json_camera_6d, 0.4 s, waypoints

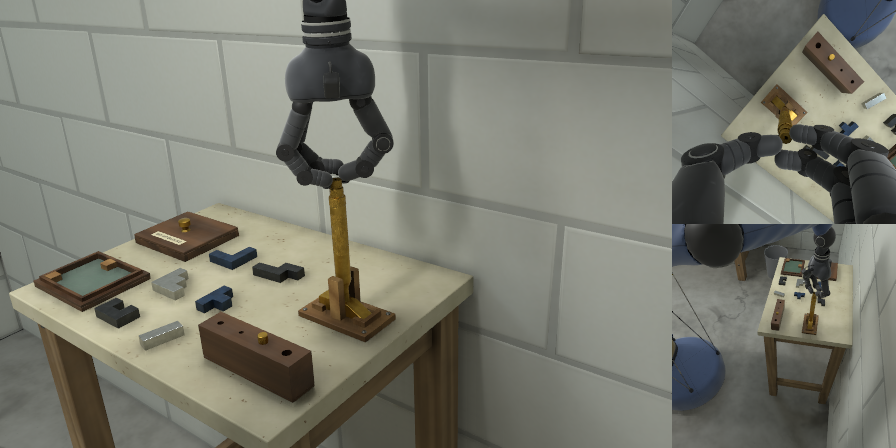R 2 -59 885, 7 92 40, -100 6 4, 0, tips 0 -14 159, 15 16 162, -15 0 155. Camera 509, -7 -91 -40
{"arm": {"position": [0.002, -0.059, 0.885], "rotation": [-0.018, 0.400, -0.917, -0.997, 0.056, 0.044], "gripper": 0.000, "thumb": [0.000, -0.014, 0.159], "index": [0.015, 0.016, 0.162], "middle": [-0.015, 0.000, 0.155]}}

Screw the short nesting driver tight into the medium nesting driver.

{"arm": {"position": [0.007, -0.056, 0.884], "rotation": [-0.725, 0.316, -0.611, -0.685, -0.250, 0.684], "gripper": 0.000, "thumb": [0.000, -0.001, 0.151], "index": [0.015, -0.001, 0.153], "middle": [-0.015, -0.001, 0.155]}}
